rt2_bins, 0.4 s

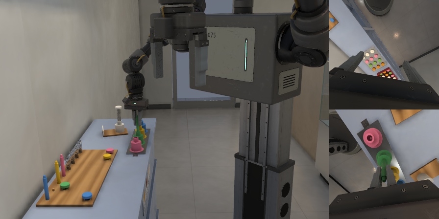R 72 -595 113, 0 0 -100, 53 -85 0, 13. L 576 236 524, 0 0 -100, 0 100 0, 110. Base. Camera 1051 741 657, -63 -73 -28, -75 66 -3

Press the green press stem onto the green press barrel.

0 128 128 125 128 128 128 238 128 128 128 128 128 128 0 128 128 128
